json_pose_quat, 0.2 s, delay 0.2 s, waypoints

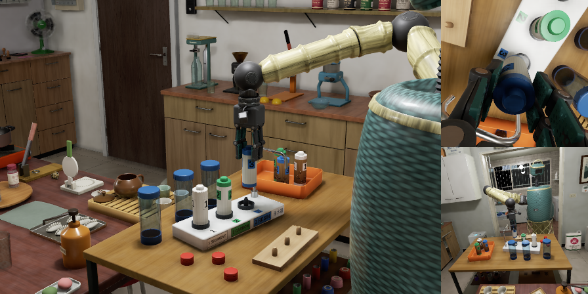R 715 -114 1114, -2 0 -100, 95 30 -1, 41. Base. Camera -454 936 1616, 74 -60 -29, -63 -78 -1
{"arm": {"position": [0.715, -0.114, 1.114], "rotation": [0.007, -0.590, -0.807, 0.003], "gripper": 0.041}, "base": [0.000, 0.000, 0.000]}

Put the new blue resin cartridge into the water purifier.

{"arm": {"position": [0.732, -0.118, 1.084], "rotation": [0.003, -0.590, -0.807, 0.002], "gripper": 0.001}, "base": [0.001, 0.000, 0.000]}
